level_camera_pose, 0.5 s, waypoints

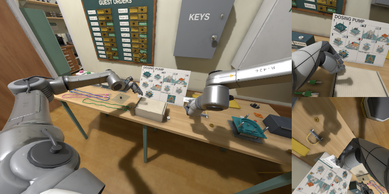R 261 367 444, 5 25 97, -9 97 -24, 0, tips 17 43 134, 18 54 135, 7 48 68, -11 46 60. L -35 416 614, 67 75 0, 4 -4 -100, 0, tips 17 -40 134, 18 -59 135, 7 -47 80, -11 -43 71. Base. Head 27 36. Camera 1363, 0 59 81, 100 0 0
R565592361505525597491597476000t500500500i500500500m500500500r500500500 L491604404567575500504496400000t500500500i500500500m500500500r500500500 B500500500 E500500

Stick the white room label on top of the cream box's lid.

R536595369503525597491597476000t509516494i502485494 L492604403i499498501m500500501 E499500
